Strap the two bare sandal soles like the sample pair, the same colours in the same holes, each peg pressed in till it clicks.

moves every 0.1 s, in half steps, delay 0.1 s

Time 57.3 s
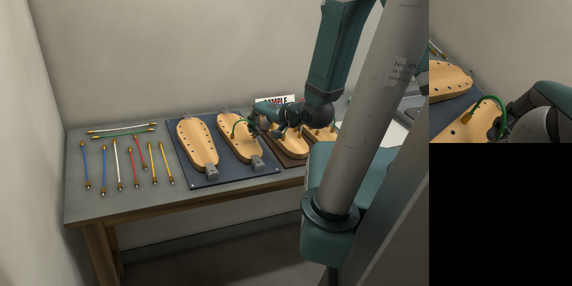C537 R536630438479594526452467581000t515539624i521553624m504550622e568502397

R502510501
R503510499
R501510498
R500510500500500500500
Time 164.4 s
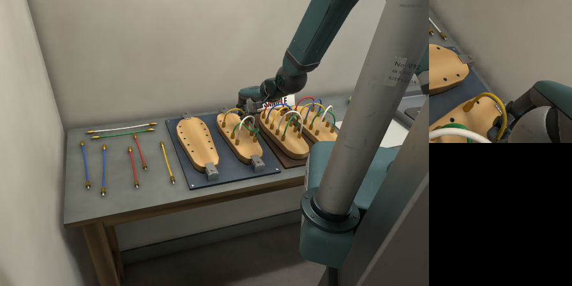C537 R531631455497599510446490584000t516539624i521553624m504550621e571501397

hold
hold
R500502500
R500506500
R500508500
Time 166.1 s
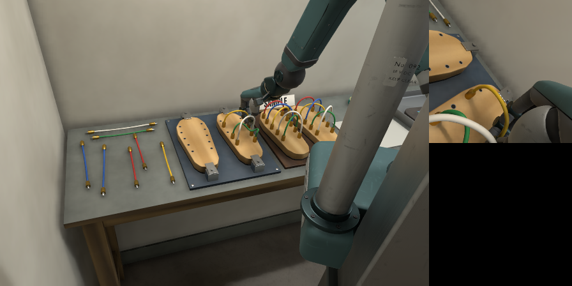C537 R534633456502600502447499585000t517541625i521552623m505550623e571502398

Rt497501498
Rt497499499i499495498m500500499
hold
R504506500t499500500i500498499
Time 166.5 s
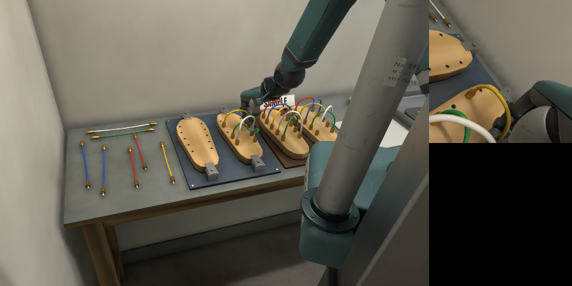C537 R534633455502600502447499585000t515541623i521552624m504550622e571502398

R505508498
R505512498
R505514498t500502500i500498499
hold
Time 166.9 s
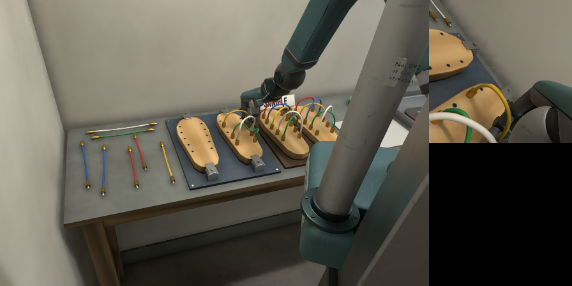C537 R535634455502600503447499585000t515541624i521553624m504550621e571502398

Rt501502500m501500501
Rt501502500i500498499
Rm501499500
hold
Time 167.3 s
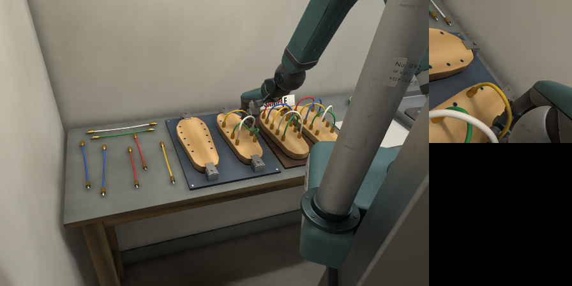C537 R535634455502600503447499585000t515541624i522554624m505550621e571502399

hold
R505508498
R505506498498502499500
R505506498
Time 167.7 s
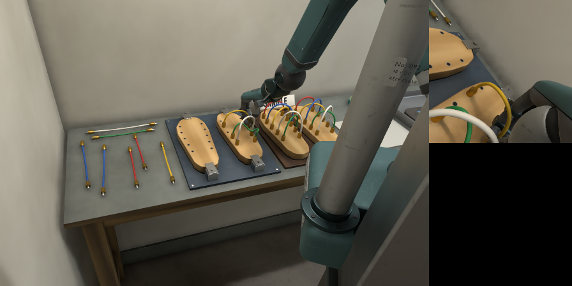C537 R535634455502600503447499585000t516541624i522555624m505550621e571502399

hold
hold
R506506496
R508508497
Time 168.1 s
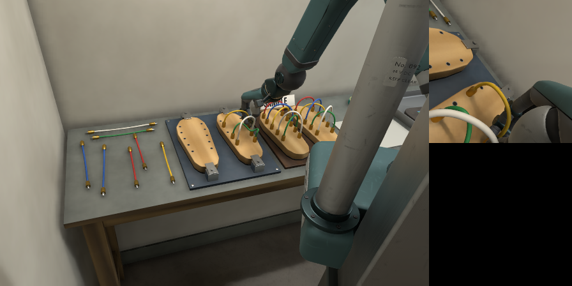C537 R535634455502600502447499585000t516542624i522555625m505550621e571502399

R508512497
R506516496
R506522496
R506524496t499500499
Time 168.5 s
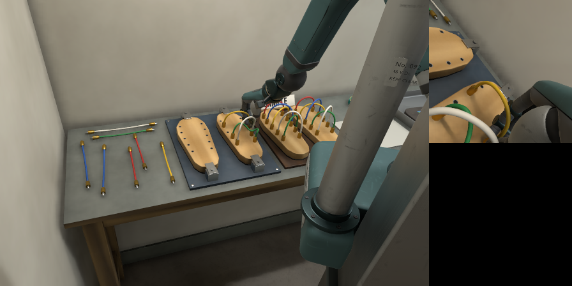C537 R535635455502600502447499585000t516542624i522555625m505549621e571502399

R506522496t499500499i500498499
Rt499499499
Rt499501499
Rt499502499i499498500
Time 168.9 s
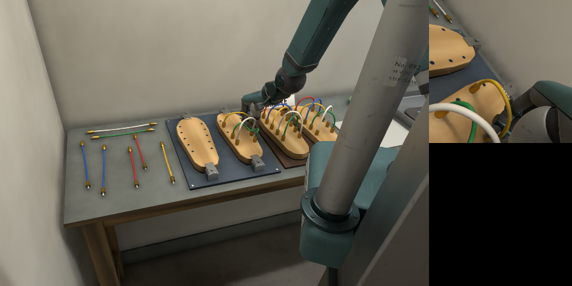C537 R535636455502600502447499585000t516540623i523555624m505548620e571503400

R505512498t500497501i498504501m499504505
R502506501
R499500504m499503505
R496496505m500501503
R497494503i500501500m500499502
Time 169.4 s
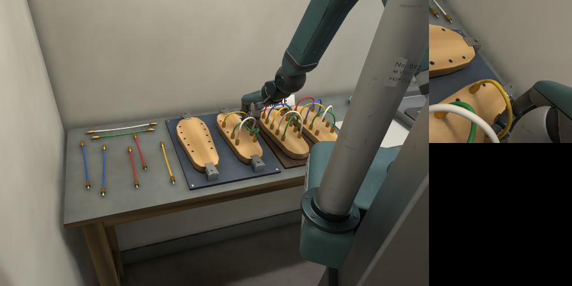C537 R535636455502600502447500585000t516539624i521559625m504548623e571503400

R500490500t500502500i500499500m500503501
R500490500t500504499i500498499m500502500
Rt500504499
Ri500498500
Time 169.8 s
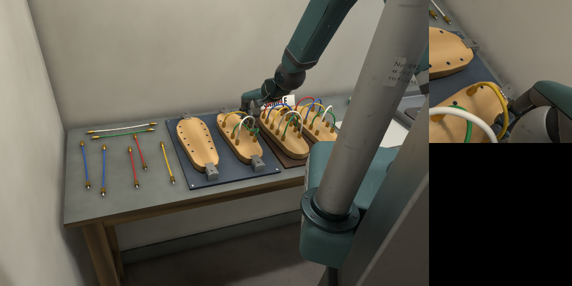C537 R535634455502600502447500585000t516540624i521559625m504549625e571502399

R500498500
Rt500503501i500499501m500497501
Ri500497501
Rt500504500i500496500
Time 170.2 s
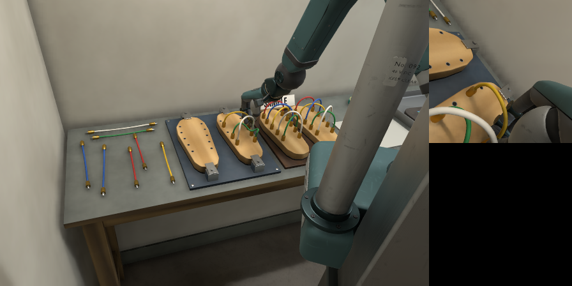C537 R535634455502600502447500585000t515541625i521557625m504549625e571502399

Rt500506500i500494500
Rt500498499i500503499m500513501
R499502504t500485498i500511499m500515501
R500500506t500482496i500513497m500516499
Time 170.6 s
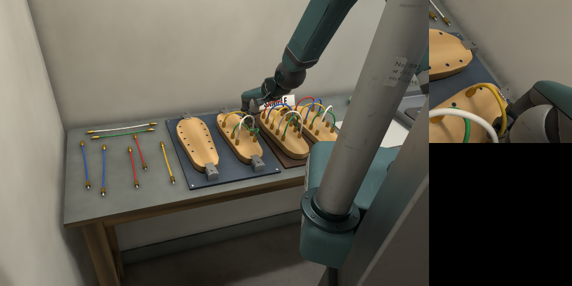C537 R535634455502600502447500585000t515541626i521556626m504553626e571502398

R510486512500502500500t500482496i500510499
R522468515500506500500t499488497i500503500m500504499
R527448514500506500500t499495500i500499501
R522436515500506500500t500504502i500498501
